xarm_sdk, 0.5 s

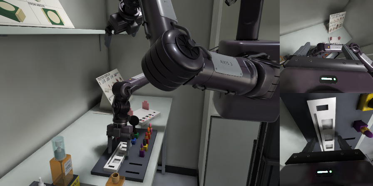R 537 66 45, 0 26 -97, -100 3 1, 76. L 510 69 544, 43 -65 -62, -63 -71 31, 110. Base. Camera 265 804 559, 22 -93 -29, -97 -23 0
right.set_servo_cartesian([537.4, 66.3, 44.8, 179.3, 15.1, -91.8])
right.set_gripper_position(589)
left.set_servo_cartesian([509.8, 69.3, 543.8, 153.6, -46.3, -22.1])
left.set_gripper_position(850)
base.move(0.0, 0.0, 0.0)

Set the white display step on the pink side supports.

right.set_servo_cartesian([537.6, 65.9, 32.5, 179.9, 15.0, -91.6])
right.set_gripper_position(396)
left.set_servo_cartesian([509.8, 69.5, 543.8, 153.7, -46.3, -22.1])
base.move(0.0, 0.1, 0.0)
